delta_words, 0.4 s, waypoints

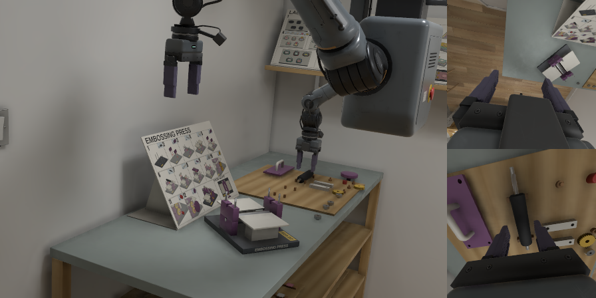R 389 544 2102, 0 100 0, 88 0 -47, 51. L -89 159 1263, 0 100 0, 47 0 88, 94. Base. Camera 1459, 2 23 97, 100 -8 0

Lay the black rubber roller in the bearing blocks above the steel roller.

R right 2 down 35 near 1 L right 0 B500500500
